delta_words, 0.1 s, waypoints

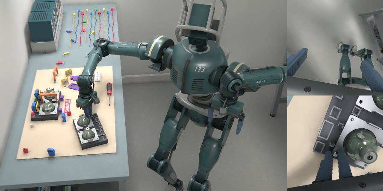R -292 1286 1500, 0 100 0, -54 0 -84, 12. L 308 1015 1116, 0 100 0, -80 0 60, 110. Base. Camera 1339, 0 61 79, 100 1 0

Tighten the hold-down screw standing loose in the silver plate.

R right 1 down 1 ccw 40 L right 0 B500500500
